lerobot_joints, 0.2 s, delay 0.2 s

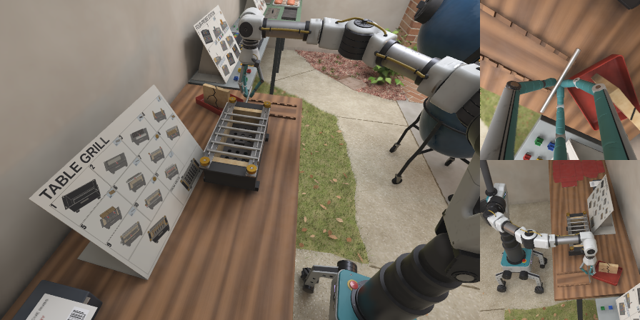R joints 103 40 -102 48 99 -89 -1, 726 -483 922, 0 0 -100, 99 14 0, 5, tips 0 -14 200, 6 4 199, -4 4 200. Torso joints 293. Base. Camera 447 443 1462, 22 -68 -70, -94 -34 3
{"j1.pos": 102.9, "j2.pos": 40.2, "j3.pos": -102.1, "j4.pos": 48.4, "j5.pos": 99.0, "j6.pos": -89.1, "j7.pos": -0.8, "grip.pos": 3, "thumb_x.pos": 0.0, "thumb_y.pos": -14.2, "thumb_z.pos": 199.6, "index_x.pos": 5.6, "index_y.pos": 4.0, "index_z.pos": 199.4, "middle_x.pos": -4.1, "middle_y.pos": 3.7, "middle_z.pos": 199.8, "t1.pos": 293.2, "forward.pos": 0.0, "left.pos": 0.0, "turn_left.pos": 0.0}

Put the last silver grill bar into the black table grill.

{"j1.pos": 115.6, "j2.pos": 42.6, "j3.pos": -105.2, "j4.pos": 62.3, "j5.pos": 102.2, "j6.pos": -95.6, "j7.pos": -16.8, "grip.pos": 0, "thumb_x.pos": 0.0, "thumb_y.pos": -8.8, "thumb_z.pos": 197.9, "index_x.pos": -0.2, "index_y.pos": -0.4, "index_z.pos": 196.5, "middle_x.pos": 3.1, "middle_y.pos": -2.0, "middle_z.pos": 196.4, "t1.pos": 280.9, "forward.pos": 0.0, "left.pos": 0.1, "turn_left.pos": 0.0}
